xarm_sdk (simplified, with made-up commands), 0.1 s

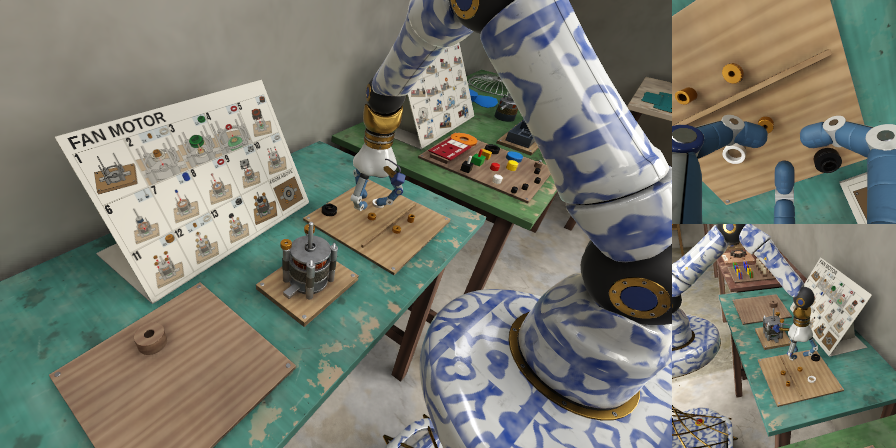R 532 -82 59, 0 0 -100, 71 71 0, 33, tips 0 -24 133, 21 12 132, -21 13 132. Base. Camera 65 449 542, 58 -54 -62, -63 -77 8
arm.set_servo_cartesian([532.1, -81.9, 59.2, -179.9, -0.3, 135.1])
arm.set_gripper_position(195)
arm.move_thumb(0.0, -24.4, 132.6)
arm.move_index(20.9, 11.8, 132.3)
arm.move_middle(-21.0, 12.7, 132.4)
base.move(0.0, 0.0, 0.0)

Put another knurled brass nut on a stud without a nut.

arm.set_servo_cartesian([535.8, -100.3, 41.9, -180.2, 0.1, 140.6])
arm.set_gripper_position(194)
arm.move_thumb(0.0, -24.3, 132.6)
arm.move_index(21.5, 11.2, 132.3)
arm.move_middle(-21.4, 13.3, 131.9)
base.move(-0.2, -0.1, 0.0)
